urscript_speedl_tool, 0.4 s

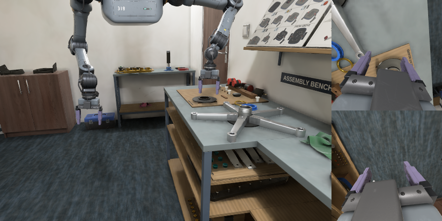R -404 373 1022, -10 99 -7, -99 -10 -11, 94. L 236 270 1182, -4 100 -8, -92 0 40, 86. Base. Camera 363, -1 30 95, 100 3 0

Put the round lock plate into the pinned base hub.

speedl(in_tool([0.000, 0.000, 0.000, 0.00, 0.00, 0.00]), a=5) # right
rq_move(0) # right
speedl(in_tool([-0.216, 0.106, 0.001, 0.04, -0.19, -0.08]), a=5) # left
rq_move(21) # left
set_base([0.000, 0.000, 0.000])
